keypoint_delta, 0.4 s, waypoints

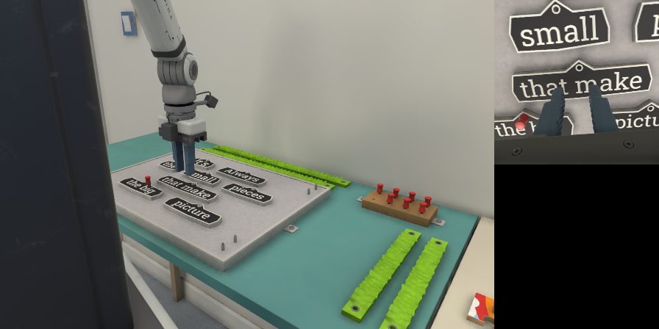R -146 308 775, 0 100 0, 77 0 -64, 26. Base. Camera 1183, 0 36 93, 100 0 0

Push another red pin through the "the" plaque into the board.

R648501475502499499502499499 B500500500
